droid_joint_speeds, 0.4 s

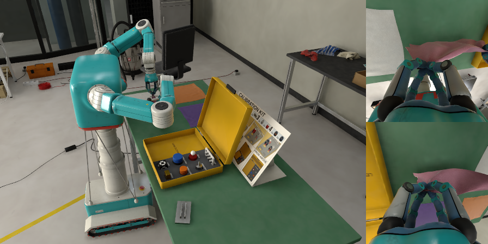R joints 76 58 -63 125 99 -83 26, 345 -146 123, -11 20 -97, 56 82 10, 5, tips 0 -9 123, 8 0 121, 0 10 123, -9 0 123. L joints 114 44 -91 125 -75 59 61, 315 34 157, 2 -18 -98, 78 -62 13, 1, tips 0 6 120, 9 0 121, 0 -8 120, -4 0 119. Torso joints 385. Base. Camera 166 -1473 952, 18 81 -56, 97 -22 -1

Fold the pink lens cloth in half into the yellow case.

[0.13, 0.07, 0.09, 0.13, 0.07, -0.06, 0.25, 1.00, 0.000, 0.000, 0.000, 0.000, 0.000, 0.000, 0.000, 0.000, 0.000, 0.000, 0.000, 0.000, 0.03, 0.01, 0.04, -0.02, 0.07, 0.06, -0.03, 1.00, 0.000, 0.000, 0.000, 0.000, 0.000, 0.000, 0.000, 0.000, 0.000, 0.000, 0.000, 0.000, 0.000, 0.000, 0.000, 0.000]
